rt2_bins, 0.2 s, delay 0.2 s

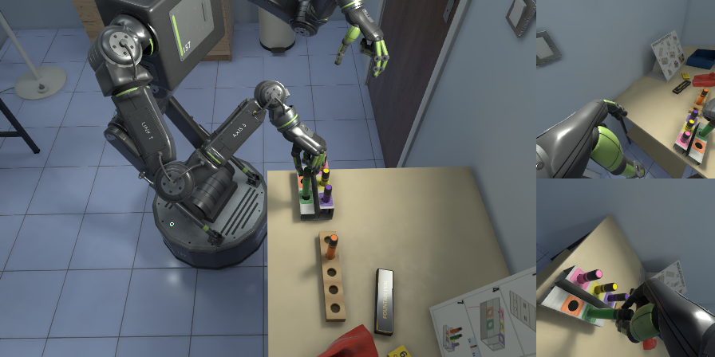R 498 -150 141, 13 -41 -90, 96 28 1, 6, tips 15 32 124, 15 62 125, 7 45 63, -10 42 56, -22 42 51. L 507 127 276, -1 -43 -90, -100 2 0, 88, tips 15 5 124, 24 -98 125, 6 -98 125, -9 -40 66, -21 -39 60. Base. Camera 710 -725 967, -29 51 -81, 89 46 -3

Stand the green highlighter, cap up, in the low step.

0 129 126 123 128 128 128 255 128 128 128 128 128 128 128 128 128 128 128 128 128 128 128 128 128 128 128 128 128 21 128 128 128 128 128 128 128 128 128 128 128 128 128 128 128 128 128 128
